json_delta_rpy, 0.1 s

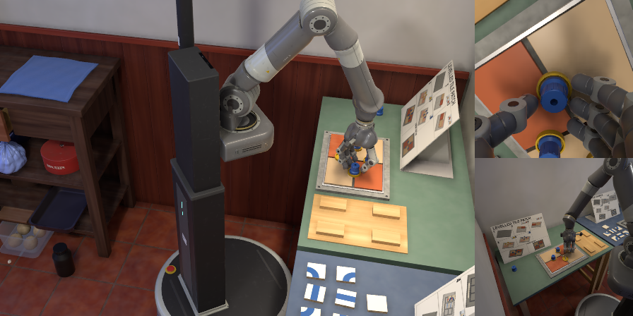R 457 -168 60, 0 0 -100, -36 93 -1, 36, tips 0 -31 176, 30 28 178, 0 29 178, -30 28 178. Base. Camera -595 -1475 1390, 31 71 -63, 92 -40 1

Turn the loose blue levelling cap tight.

{"arm": {"position": {"x": -1.3, "y": 1.6, "z": 0.1}, "rotation": {"roll": 0.4, "pitch": -0.2, "yaw": 11.3}}}
